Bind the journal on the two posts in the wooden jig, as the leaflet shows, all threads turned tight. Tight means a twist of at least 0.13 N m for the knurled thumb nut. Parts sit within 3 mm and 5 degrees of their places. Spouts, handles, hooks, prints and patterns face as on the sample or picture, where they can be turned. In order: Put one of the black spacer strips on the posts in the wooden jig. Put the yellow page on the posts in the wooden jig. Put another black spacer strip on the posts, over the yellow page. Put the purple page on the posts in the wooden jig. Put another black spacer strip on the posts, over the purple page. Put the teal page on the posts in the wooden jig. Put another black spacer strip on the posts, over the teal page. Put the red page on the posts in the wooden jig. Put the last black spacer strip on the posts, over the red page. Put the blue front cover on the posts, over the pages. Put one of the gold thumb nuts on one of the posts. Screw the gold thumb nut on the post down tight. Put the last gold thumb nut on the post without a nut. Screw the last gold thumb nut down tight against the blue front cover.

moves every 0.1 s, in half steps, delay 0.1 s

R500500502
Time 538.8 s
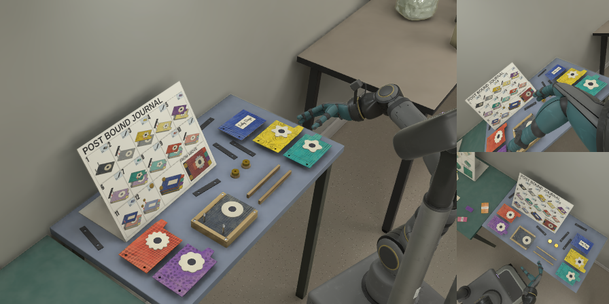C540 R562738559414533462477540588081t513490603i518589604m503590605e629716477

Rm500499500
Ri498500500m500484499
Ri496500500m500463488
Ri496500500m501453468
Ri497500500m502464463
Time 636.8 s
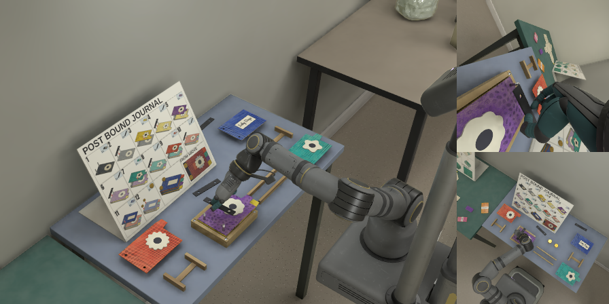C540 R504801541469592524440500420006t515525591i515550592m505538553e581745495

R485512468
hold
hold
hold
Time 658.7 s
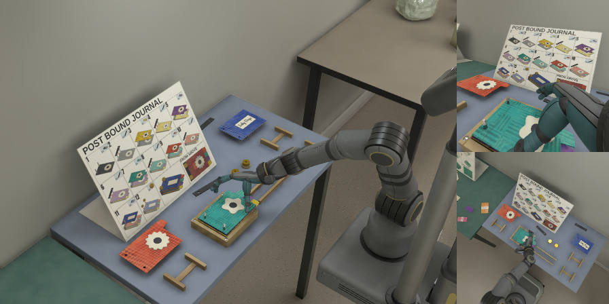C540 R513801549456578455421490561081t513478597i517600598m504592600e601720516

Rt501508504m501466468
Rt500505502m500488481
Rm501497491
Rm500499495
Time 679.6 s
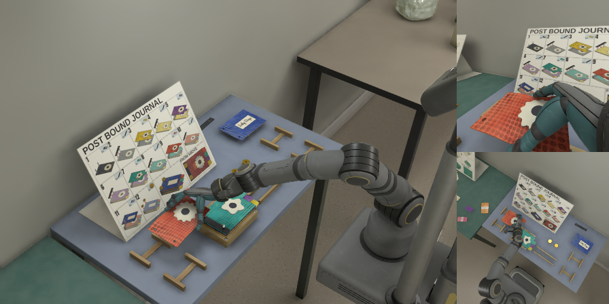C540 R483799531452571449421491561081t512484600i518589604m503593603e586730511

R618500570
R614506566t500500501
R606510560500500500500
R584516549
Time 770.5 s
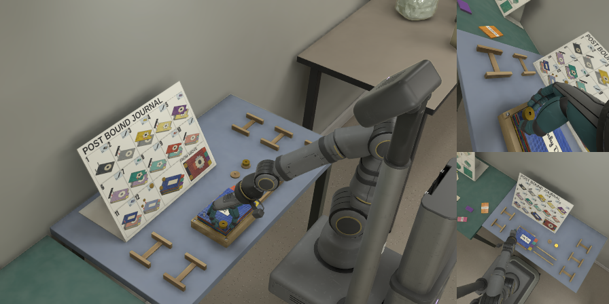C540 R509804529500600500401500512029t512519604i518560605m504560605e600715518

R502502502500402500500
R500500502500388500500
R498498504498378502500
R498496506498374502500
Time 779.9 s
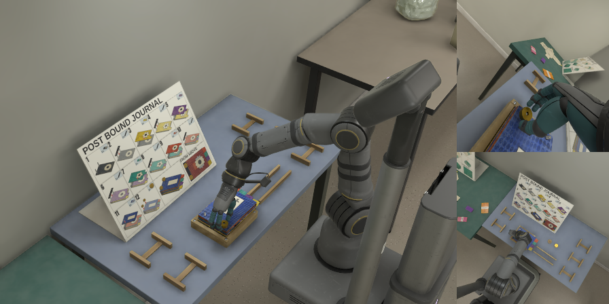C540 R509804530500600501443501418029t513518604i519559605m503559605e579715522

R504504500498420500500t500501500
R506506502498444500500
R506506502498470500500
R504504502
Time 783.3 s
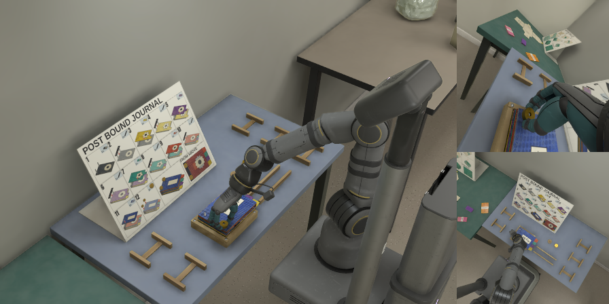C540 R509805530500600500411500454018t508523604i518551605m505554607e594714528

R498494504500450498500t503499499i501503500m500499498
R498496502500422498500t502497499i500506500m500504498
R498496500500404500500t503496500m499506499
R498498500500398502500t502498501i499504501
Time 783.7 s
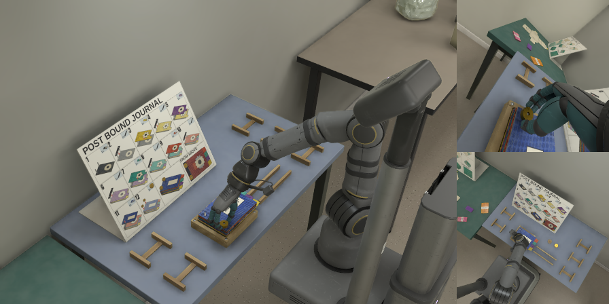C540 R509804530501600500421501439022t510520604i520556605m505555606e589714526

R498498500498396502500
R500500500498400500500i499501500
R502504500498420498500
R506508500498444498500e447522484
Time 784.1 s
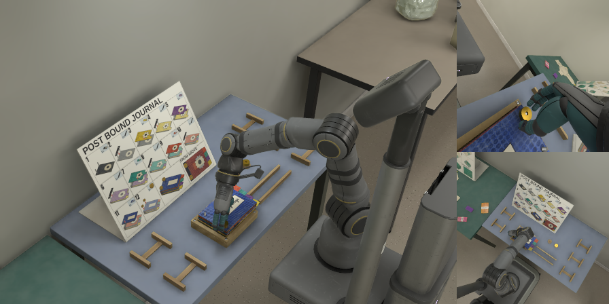C540 R508804530500600501464500407029t512518605i519560606m504560605e569717518

R506506502500470500500
R504502502500486500500
R502500502
Rt501504500i500498500m499497500
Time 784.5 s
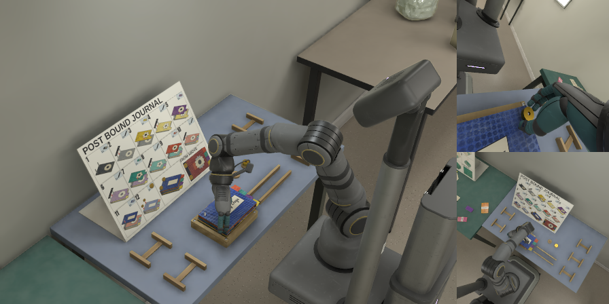C540 R509805530500600500497500400029t512518605i518560605m504560605e562720516

Rt501506500i500496500m499495500
Rt500506500i500496500m500495500
Rt500506500i500496500m500495500
Rt500501499i500496500m500495500
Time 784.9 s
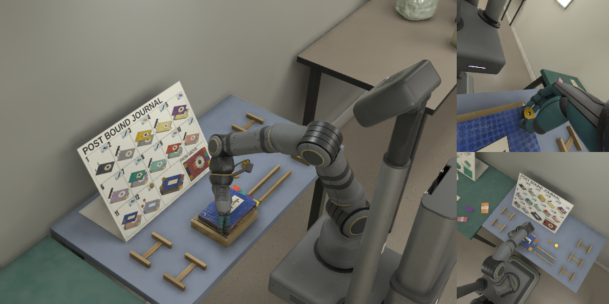C540 R509804530500600500497500400022t513522605i518557605m503556605e562720516

Rt500500499i500496500m500495500
Ri500499500m500494500
Rt500503500m500499500
Rt501515496i499492497m500497498
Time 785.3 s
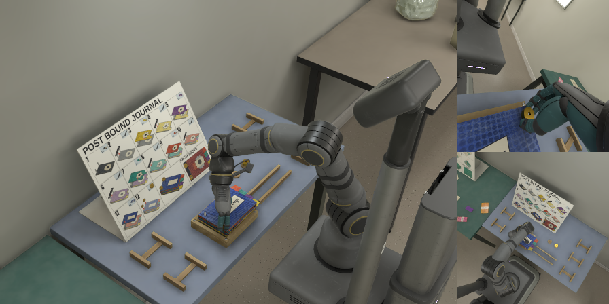C540 R509805530500600500497500400018t512521605i518554605m503551606e562720516

R500500502t503527491i499485495m501493496
Rt504531487i499482493m501490495
Ri499482492
Rt504530487i498480492m500489495
Rt504530486i498480491
Rt505531486
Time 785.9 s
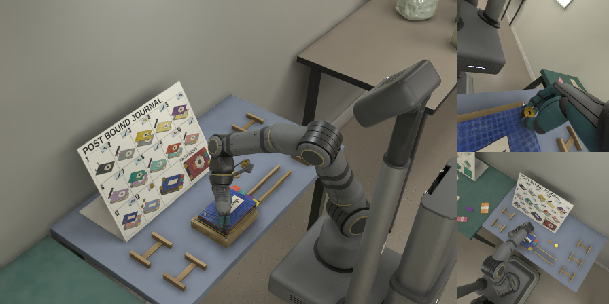C540 R509805530500600500497500400015t512525604i516553605m503551605e562720516

Rt505532485i500479491m501489495
R500500502500502500500
R498500500500512500500
R496502500500526500500
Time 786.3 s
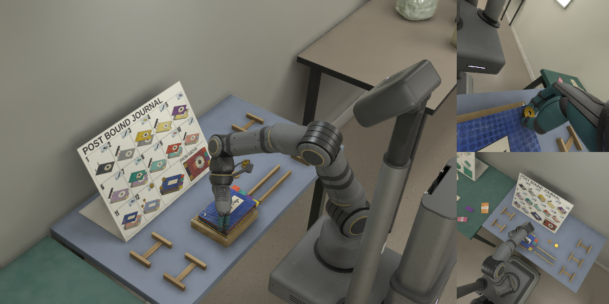C540 R509805530500600500496500400014t511525604i516553605m503550605e562720516

R496502500500550500500
R498502502500570502500
R498502502500584502500
R498502502500586500500
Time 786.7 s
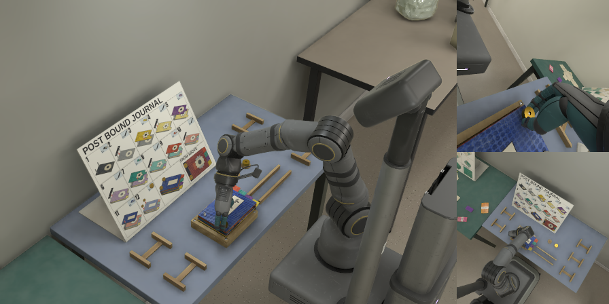C540 R509805530500600501466501406014t510525604i515552605m503551605e568718517

R498502504498576500500
R498502504498562500500
R498502504500540502500t509532485
hold
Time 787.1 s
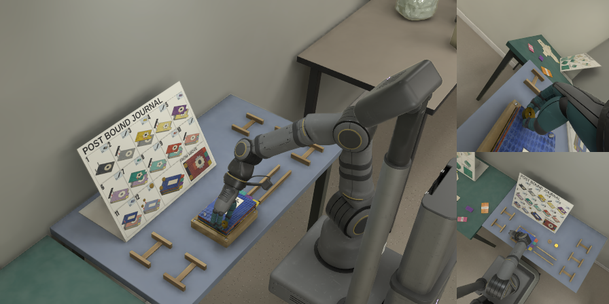C540 R509805530500600500430500429015t508525604i515552605m504552605e583714523

hold
hold
hold
R496502506500508498500
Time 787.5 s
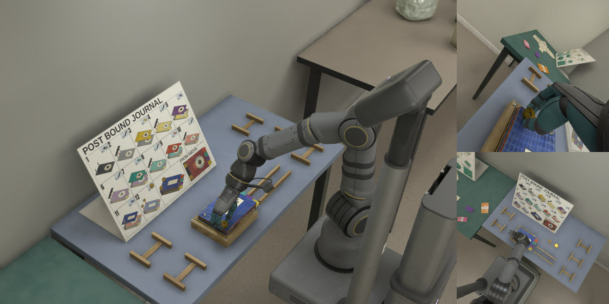C540 R509805530499600500427500432015t508524604i515552605m504552606e586714525

R496502506500518498500t511532485m500487494
R496502508500532500500
R496502508500540500500
R496502508500534500500t512533485i501481492
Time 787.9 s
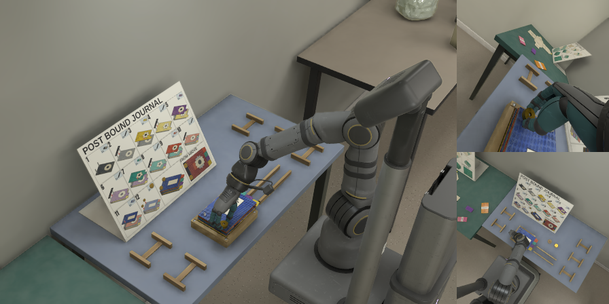C540 R509805529500600500420500440016t508524604i515551605m504553606e588714526

hold
Rt513534484m500484493
hold
R496502510502504500500
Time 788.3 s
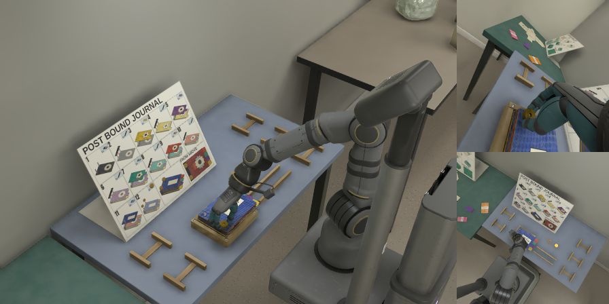C540 R509805529500600499414499449017t510523604i514551605m504553606e592714528

hold
hold
Rt508527490i503484494m499488495
Rt503509498i501495499m499496499
Rt500499500i499501500m500501500
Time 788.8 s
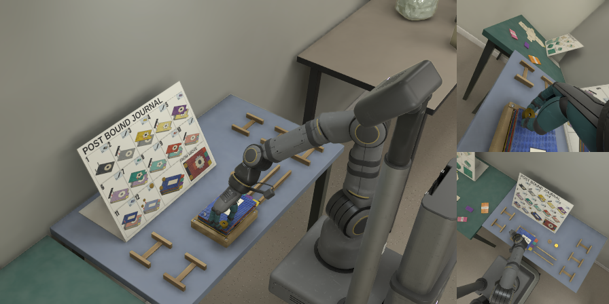C540 R509805529500600500414499449017t510523604i514551605m505554606e592714528

Rt500499500i498501500
Rt500499500i499502500m501502500
Rt499498500i499502500m500502500
Rt499494500i499506500m500505500
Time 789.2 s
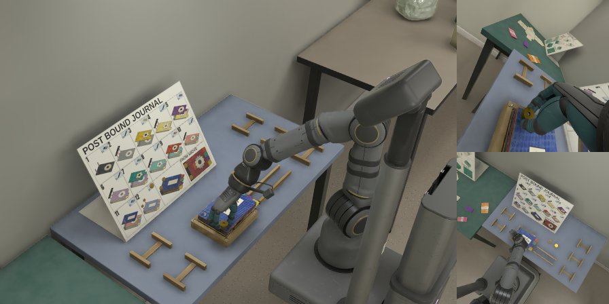C540 R509805530500600500413500450021t511521605i515554605m505555606e592714528

Rt500494500i501507500m499505499
Rt501495500i501504500m499503499
Ri503502500
R502500502500498500500
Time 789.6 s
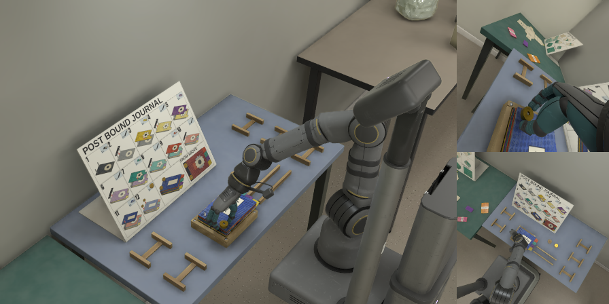C540 R508805530500600500413500450028t511519604i515559605m504560606e592714528

R502496502500484500500t502498500
R500492502500466500500
R500492502500434500500t501501500
R498496500500404500500t500502500
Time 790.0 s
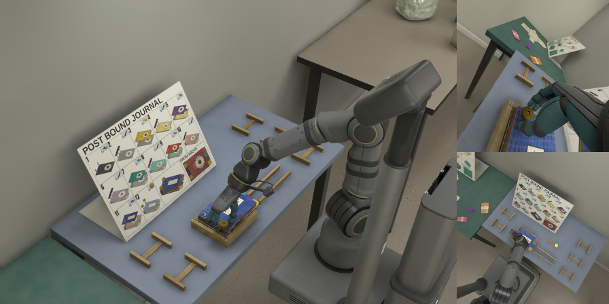C540 R509804530500600500418500443031t513516604i517560605m503560605e591714527

R498498500500386500500e360524433
R498500500498384500500
R502504498498404500500
R506508500498432498500
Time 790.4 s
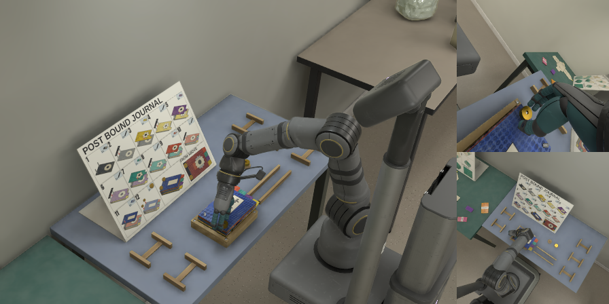C540 R508804530500600501466501406030t513518604i517560605m503560605e570717517

R506506500498462498500
hold
hold
Rt499502500i500498500m500497500
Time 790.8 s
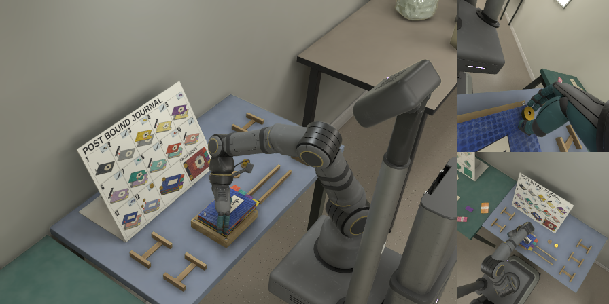C540 R509805530500600500497500400030t513518604i517560605m503560605e562721515

Rt499504500i500495500m500495500
Rt500504500m500495500
Rt500504500i500495500m500495500
Rt500504500i500495500m500495500
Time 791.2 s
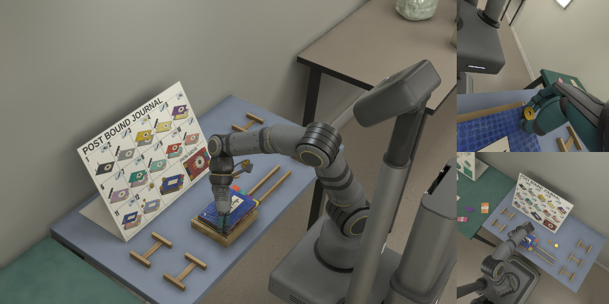C540 R509805530500600500497500400023t513521604i517556605m503556605e562721515

Rt500504500i500499500m500495500
Rt500499500m500495500
Rt500505499i500495499m500498499
Rt501518494i500486496m500495497
Rt502525491i500483494m500493496
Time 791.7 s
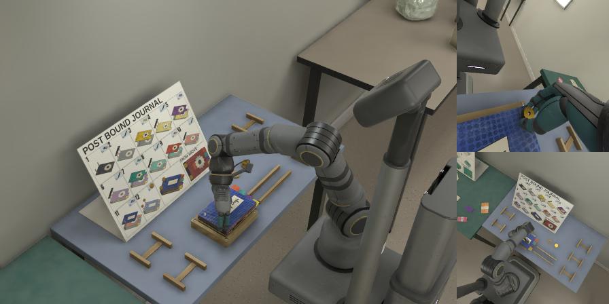C540 R509805530500600500497500400018t513522605i517554606m503551606e562721515

Ri499484494
Rt503524491i499483493m501493497
Ri498483493
hold
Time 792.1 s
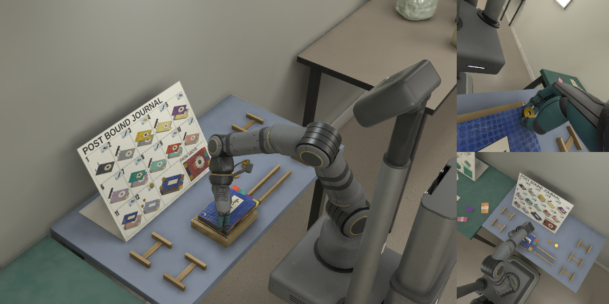C540 R509805530500600500496500400015t513524604i518553605m503551605e562721515

Rt503526490i498482493m500492497
Rt503528488i499480492
Rm500491496
Rt504529488
Rt504530486i502478490m501490495
R500500502500502502500t505531485i503477490
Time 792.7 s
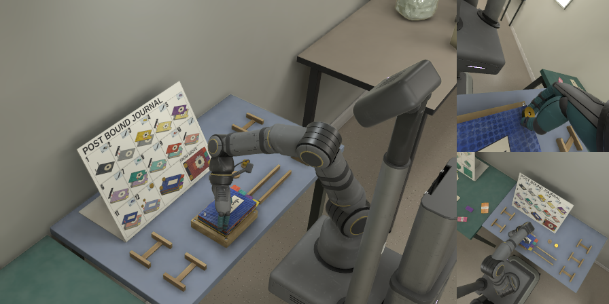C540 R509805530501600500497500400015t512524604i514553605m503550605e562721515

R498502502500512500500
R496502502500524500500t504531486
R496502502500546500500
R496502502500560500500
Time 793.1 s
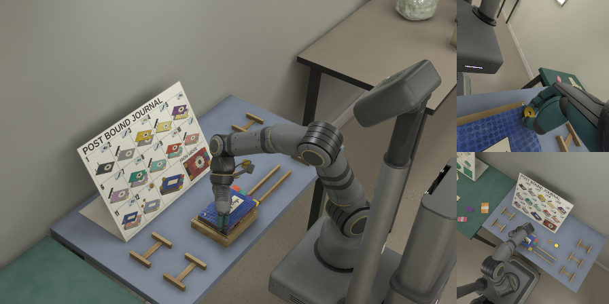C540 R509805530500600500491500400014t512525604i515553605m503550605e563720516

R496502502500550500500
R496502502500528500500
hold
hold
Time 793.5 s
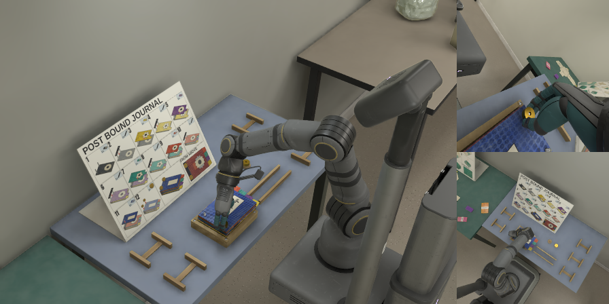C540 R509805530500600500465500406014t509525604i515552605m503551605e570717517

hold
R496502504500508500500t508532485i501478490
R494502504500518500500
R496502504500532500500
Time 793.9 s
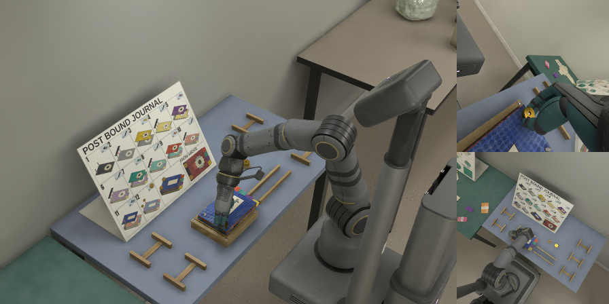C540 R509805530500600500462500407014t511524604i516552605m503550605e570717518

R498502502500540500500
R498502502500534500500
hold
hold
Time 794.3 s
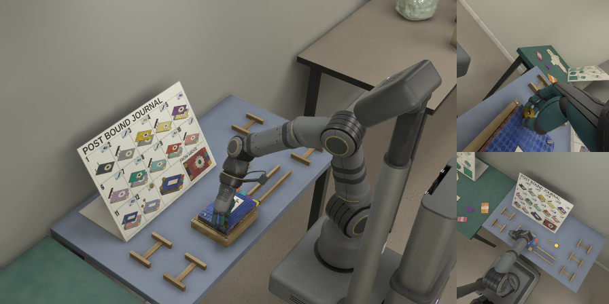C540 R509805530500600500447500415013t510525604i520551605m503550605e576715520

hold
Rt510531485m500491496
R498502502500504500500
R498502502500520500500
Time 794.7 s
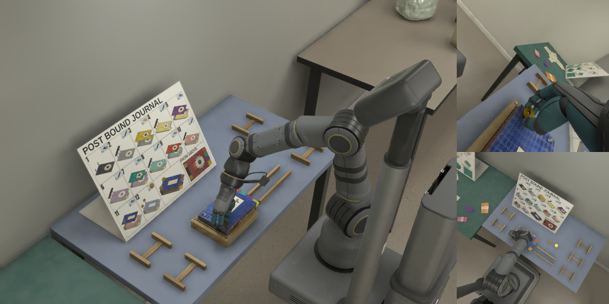C540 R509805530500600500443500418013t510525604i520551605m503550605e577715521

R498502502500534500500
R498502502500532502500
hold
hold
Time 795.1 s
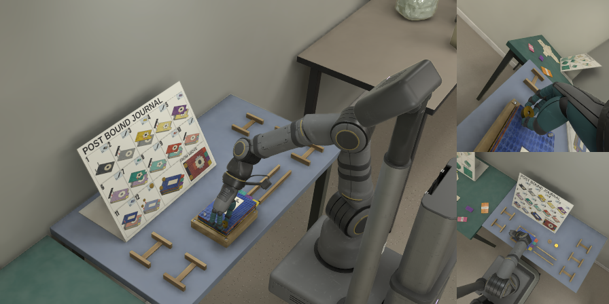C540 R509805530500600500432500427013t511525604i521551605m503550604e582714523

Rt510532485i496478490
hold
R498502502500504500500
R498502502500516500500
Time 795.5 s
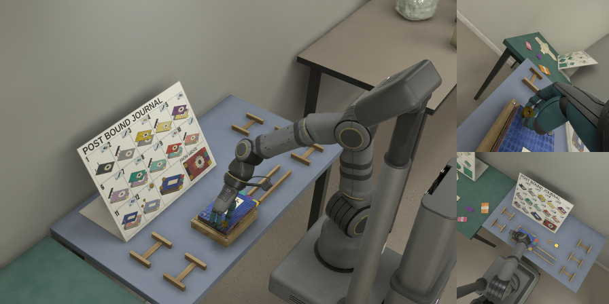C540 R509805530500600500430500429013t511525604i519552605m503549604e584714524

R498502502500528500500
R498502502500526500500
hold
hold
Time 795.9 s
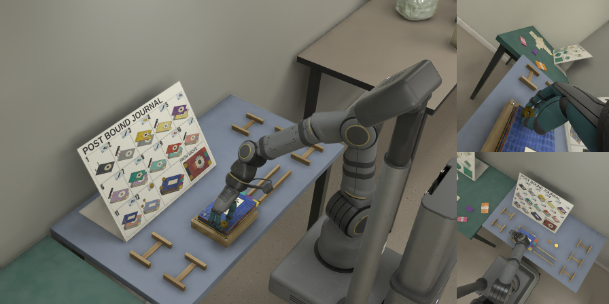C540 R509805530500600500422500437014t512525604i518552605m503549604e588714526

hold
R498502502500520500500t510532484e523502517
R498502502500534500500
R498500502500532500500
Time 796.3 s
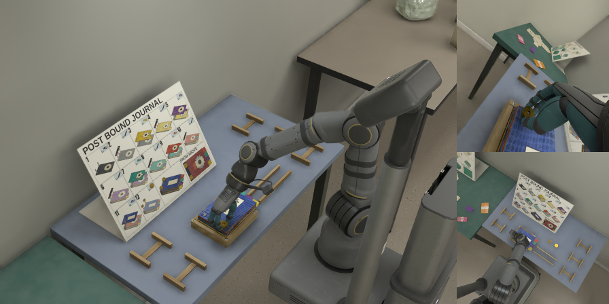C540 R509805530500600500419500441014t512525604i518552605m503549604e589714527

hold
hold
Rt510532484i498477489m501493497
hold
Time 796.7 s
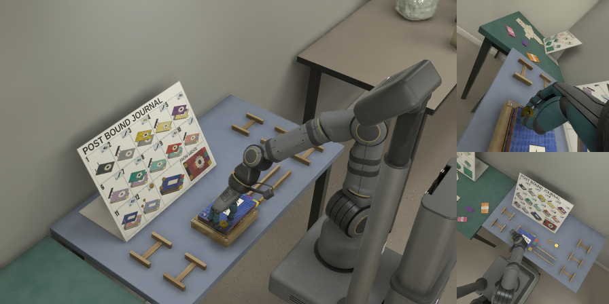C540 R509805530500600500412500452013t514524604i518552605m503548604e593715529

Rt505525490i498482492m501496498
Rt501509498i498493498m500499499
Rt499499500i499500500m499500500
Rt499499500i501501500m500501500
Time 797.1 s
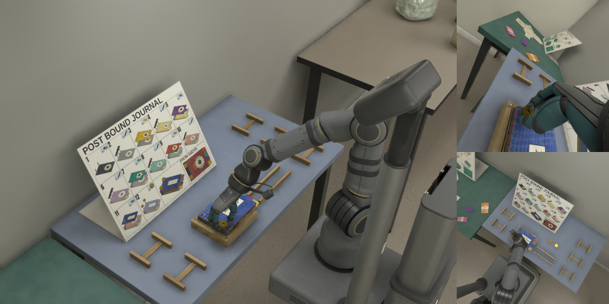C540 R508805530500600500412500452014t516524604i517553606m503549604e593715529

R500502502t500498500i501501500m500502500
Rt500498500i500502500m500503500
Rt499495500i500505500m500508500
Rt498493500i500506500m500509501
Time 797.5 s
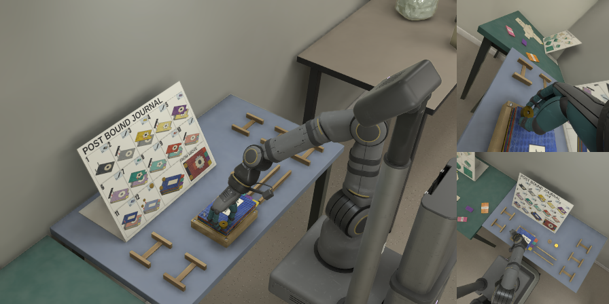C540 R508805530500600500412500453018t515522604i518555606m503551604e593715529

Ri500504500
Rt497495500
R500500502500498500500t497496500m501502500
R500496502500484500500m501502500
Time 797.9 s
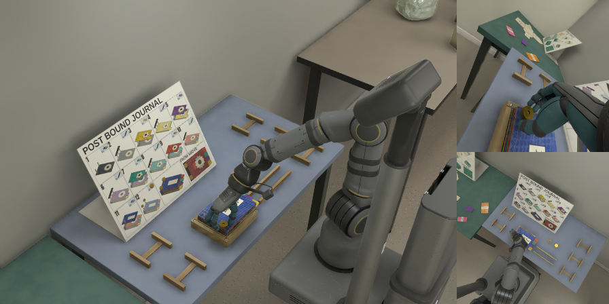C540 R508805530500600500412500453029t514517604i518560606m503558605e593715529

R500492502500466500500
R500492502500432498500t499501500
R500494500500402498500t501503500
R498496500500382500500
